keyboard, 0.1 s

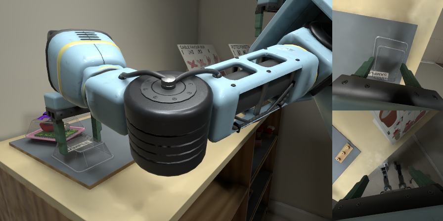R 371 -39 835, 0 100 0, 90 0 43, 110. L -196 212 472, 0 100 1, -64 1 -77, 73. Base. Camera 259, 0 28 96, 100 1 0

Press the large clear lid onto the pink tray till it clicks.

L> x4
